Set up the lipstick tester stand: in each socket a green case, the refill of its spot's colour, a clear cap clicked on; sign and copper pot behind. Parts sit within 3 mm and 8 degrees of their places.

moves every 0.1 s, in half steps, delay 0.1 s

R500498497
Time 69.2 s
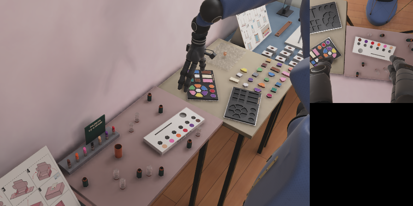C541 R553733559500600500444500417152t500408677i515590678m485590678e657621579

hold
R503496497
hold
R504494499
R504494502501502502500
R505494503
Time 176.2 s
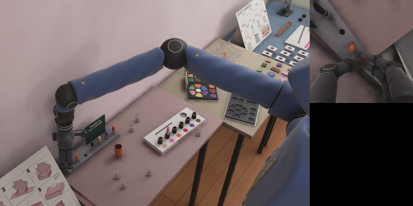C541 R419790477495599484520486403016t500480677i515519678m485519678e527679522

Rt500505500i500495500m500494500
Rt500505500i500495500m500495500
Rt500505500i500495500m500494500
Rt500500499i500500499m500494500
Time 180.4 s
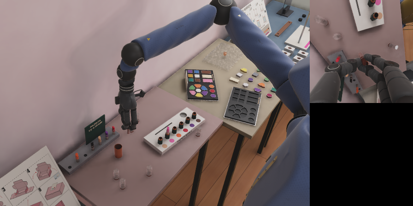C541 R485768516501598483546484413000t500490676i515515679m485500674e581657576

R598500553500486497500e583500548
R598500553500486497500e584500544
R596500555499488496500e588498541
R596500555499488496500
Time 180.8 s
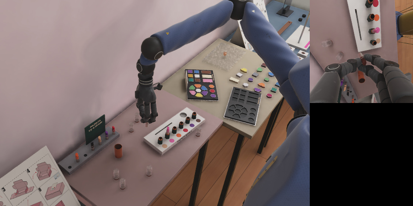C541 R505769528503598483554484417000t500490676i515515679m485500674e600656586

R596500555500488497500
R597500552500488497500
R597500552499488498500e593504529
R595500553500488497500
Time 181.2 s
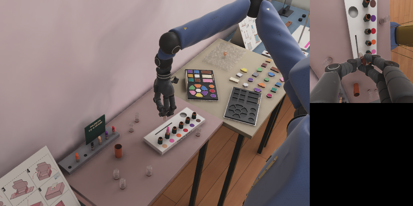C541 R526770540506598482560482422000t500490676i515515679m485500674e620657594

R596498555500490497500
R597500552500490497500
R596500555500490497500e598514516
R590502550500490497500e591512512
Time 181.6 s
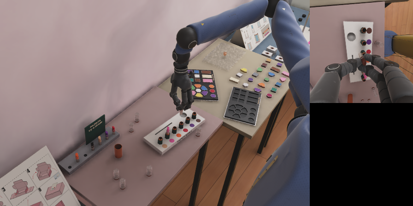C541 R546770552507598482566482427000t500490676i515515679m485500674e641659598

R579504543500492497500e578502505
R556512529e550488497
R531518515502496499500e524492498
R512518505e507504502
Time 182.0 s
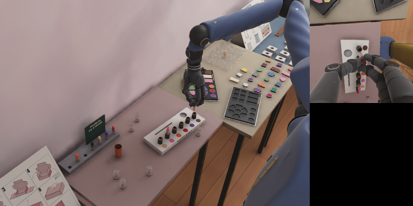C541 R558773559509598482569481430000t500490676i515515679m485500674e653658598

R504514502
hold
hold
hold
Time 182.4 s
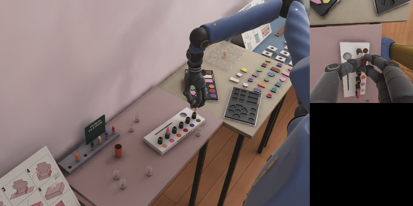C541 R559775560509598483569481430000t500490676i515515679m485500674e653659599

hold
Rt500521489i500473487
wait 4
R500500497499500498500
R500502497499500496500
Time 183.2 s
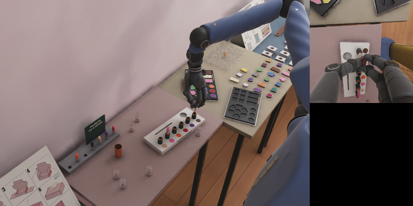C541 R559775560509598483569481430000t500490676i515515679m485500674e653659599

R500506497
R500508497
R500508497
R500504497
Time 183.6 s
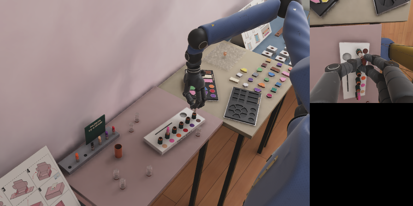C541 R559777560511598482569479430000t500490676i515515679m485500674e651660599

R500504497
R500504497
R500502497
R500502497
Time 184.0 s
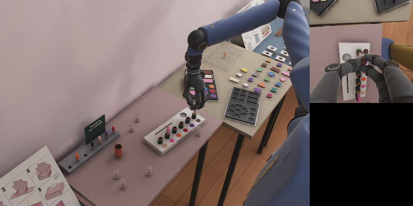C541 R559778560511598482569479430000t500490676i515515679m485500674e650660599

R500504497
R500506497
R500506497t500520490
R502508499
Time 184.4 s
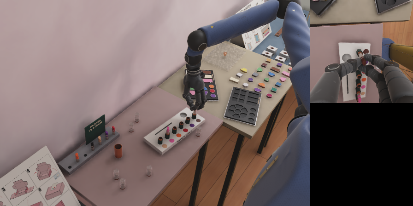C541 R559779560511598482569479430000t500490676i515515678m485500674e650661599

R502510499
R500512497
R500512497
R502510496
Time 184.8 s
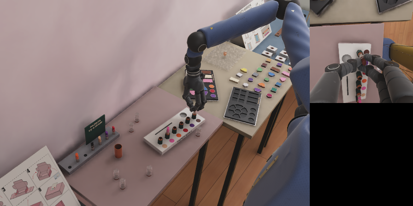C541 R559781560511598482569479430000t500490676i515515678m485500674e650662599

R502510496
R500510497
R502512499
R502512499
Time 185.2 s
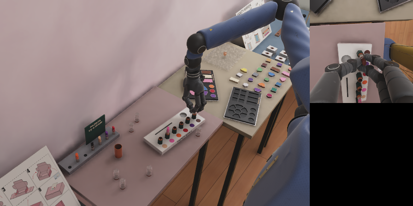C541 R559783560511598482569479430000t500490676i515515678m485500674e649663600

R503510497
R500506497
R500506497e500502500
R500506497e500502500
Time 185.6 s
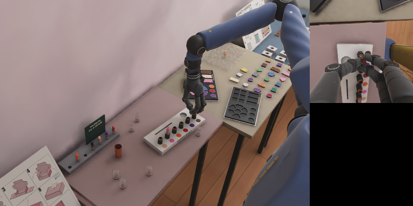C541 R559785560511598482569479430000t500490676i515515678m485500674e649664600

R500496497e504504502
Ri500472486e505508503
hold
hold
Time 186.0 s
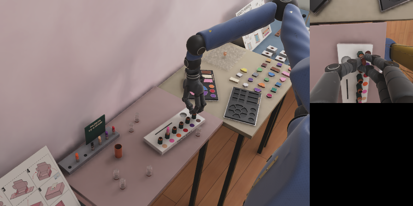C541 R559785560511598482569479430000t500490676i515515678m485500674e649664600

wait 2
Rt500516493i500477490m500493497
Rt500506498i500491497m500497499
Rt500499500i500501500m500501500
Rt500498500i500502500m500502500
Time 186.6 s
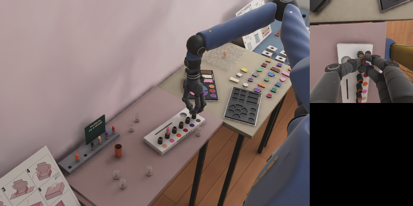C541 R559785560511598482569480430000t500489676i515516679m485500674e649664600

Rt500497500i500502500m500503500
Rt500496500i500503500m500504500
Rt500490500i500507499m500514502
Rm500515503
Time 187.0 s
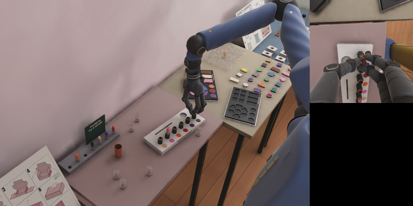C541 R559785560511598482569480430003t500486676i515519679m485503674e649664600

Ri500503499m500513503
Ri500498500m500508502
R500496497
R500482497
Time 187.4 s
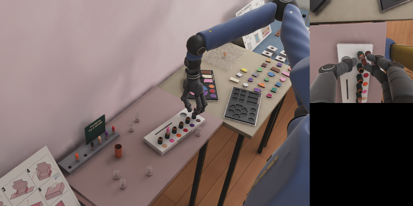C541 R559785560511598482569480430021t500478676i515523678m485519678e649664600

R500462497
R488444492
R470438486500502500500m500501500
R438456477e447472490
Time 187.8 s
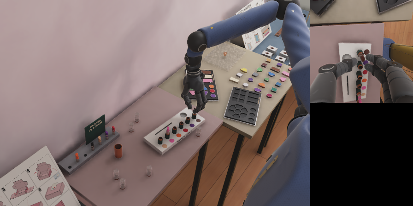C541 R557777559511598482569480430021t500477676i515521678m485520678e648660599

R410480469500502500500e413478487
R396494465501502502500e400486485
R396496465e405492484
R401494464500504503500e408494481
